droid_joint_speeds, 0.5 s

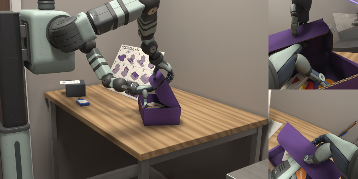R joints 115 12 48 98 35 16 15, 568 -11 950, 2 40 -91, 97 -21 -7, 48, tips 14 10 104, 18 68 105, 3 72 105, -11 70 102. L joints 71 25 51 87 -41 20 -69, 538 -36 852, 27 -71 -65, -83 18 -54, 81, tips 15 32 88, 18 -110 89, 3 -110 91, -11 -111 88. Torso joints 760. Base. Camera -289 -1358 1307, 45 86 -25, 88 -47 1

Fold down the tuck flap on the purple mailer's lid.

[0.00, 0.00, 0.00, 0.01, 0.00, 0.00, 0.00, 0.38, -0.002, -0.001, 0.000, 0.000, 0.000, 0.000, 0.000, 0.000, 0.000, 0.000, 0.000, 0.000, 0.00, 0.00, 0.00, 0.00, 0.00, 0.00, 0.00, 0.01, 0.001, 0.000, 0.002, 0.001, -0.002, 0.001, 0.000, 0.000, 0.000, 0.000, 0.000, 0.000, 0.000, 0.000, 0.000, 0.000]
